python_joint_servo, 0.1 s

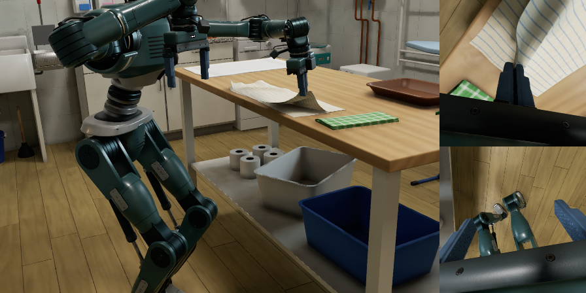R joints 100 69 -75 127 -72 107 -98, 330 -267 728, 0 0 -100, -34 -94 0, 110. L joints 85 30 -82 85 -103 97 39, 537 159 610, 9 10 -99, 24 96 12, 2. Torso joints 362. Camera 860 -1364 944, -36 88 -31, 93 37 -5
right.servo_j([1.745, 1.197, -1.305, 2.222, -1.253, 1.862, -1.715])
right.gripper.move(0.110)
left.servo_j([1.480, 0.527, -1.431, 1.478, -1.791, 1.690, 0.684])
left.gripper.move(0.002)
torso.move(0.362)

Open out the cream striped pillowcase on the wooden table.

left.servo_j([1.500, 0.527, -1.433, 1.475, -1.796, 1.700, 0.633])
left.gripper.move(0.000)
